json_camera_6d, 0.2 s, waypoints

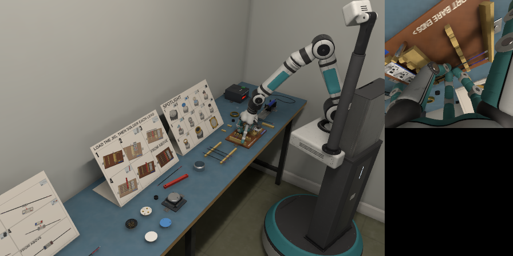R 298 19 1979, -24 75 62, -85 -47 24, 6, tips 0 -6 145, 116 -38 125, 8 12 148, -7 10 147, -109 -35 131. Base. Camera 1105, 1 -84 -53
{"arm": {"position": [0.298, 0.019, 1.979], "rotation": [-0.472, 0.466, -0.749, -0.848, -0.471, 0.241], "gripper": 0.006, "thumb": [0.000, -0.006, 0.145], "index": [0.116, -0.038, 0.125], "middle": [0.008, 0.012, 0.148], "ring": [-0.007, 0.010, 0.147], "little": [-0.109, -0.035, 0.131]}, "base": [0.000, 0.000, 0.000]}

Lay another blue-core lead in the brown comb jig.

{"arm": {"position": [0.297, 0.021, 1.981], "rotation": [-0.473, 0.465, -0.748, -0.847, -0.473, 0.241], "gripper": 0.000, "thumb": [0.000, -0.001, 0.142], "index": [0.116, -0.038, 0.125], "middle": [0.008, 0.010, 0.147], "ring": [-0.005, 0.006, 0.145], "little": [-0.111, -0.036, 0.130]}, "base": [0.000, 0.000, 0.000]}
